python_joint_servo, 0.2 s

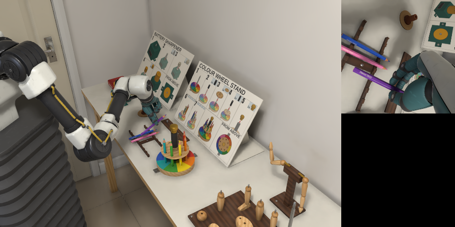R joints 1 27 109 24 -80 -34, 417 -378 908, -2 -42 -91, 80 54 -27, 7, tips 15 35 125, 24 58 126, 7 57 126, -10 40 64, -21 39 58. Torso joints 451. Base. Camera -662 -943 1746, 76 35 -55, 38 -92 -5
arm.servo_j([0.011, 0.475, 1.902, 0.417, -1.402, -0.596])
arm.gripper.move(0.007)
arm.move_thumb(0.015, 0.035, 0.125)
arm.move_index(0.024, 0.058, 0.126)
arm.move_middle(0.007, 0.057, 0.126)
arm.move_ring(-0.010, 0.040, 0.064)
arm.move_little(-0.021, 0.039, 0.058)
torso.move(0.451)
base.move(0.000, 0.000, 0.000)

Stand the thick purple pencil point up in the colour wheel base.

arm.servo_j([-0.122, 0.523, 2.012, 0.269, -1.270, -0.524])
arm.gripper.move(0.004)
arm.move_thumb(0.015, 0.037, 0.124)
arm.move_index(0.024, 0.057, 0.125)
arm.move_middle(0.007, 0.056, 0.126)
